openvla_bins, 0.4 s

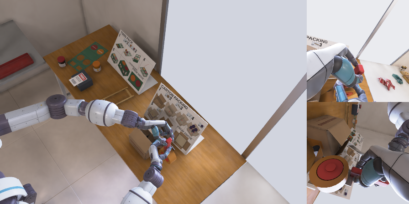R 79 259 1697, 71 -30 64, -61 -72 33, 16, tips 21 40 153, 29 76 154, 6 76 154. L 82 218 1627, 53 84 9, -76 52 -38, 14, tips 21 -35 153, 23 -82 154, 9 -56 79. Base. Camera 1828, 5 -54 -84

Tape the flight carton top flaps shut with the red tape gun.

128 128 128 128 128 128 2 128 128 128 128 128 128 128 128 128 128 128 128 128 128 128 23 124 153 137 124 102 138 128 128 128 128 128 128
